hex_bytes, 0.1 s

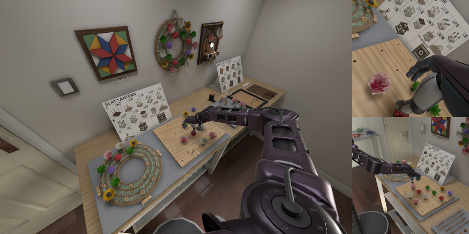R 80 569 479, 0 100 0, -79 0 61, 47, tips 13 10 104, 20 69 105, 6 69 105, -9 34 55, -18 33 50. Base. Head -26 44. Camera 709, 0 70 72, 100 0 0

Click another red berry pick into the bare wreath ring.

7707D684C8098088076C9800800800800800800800800800800800800800800800800800800800800
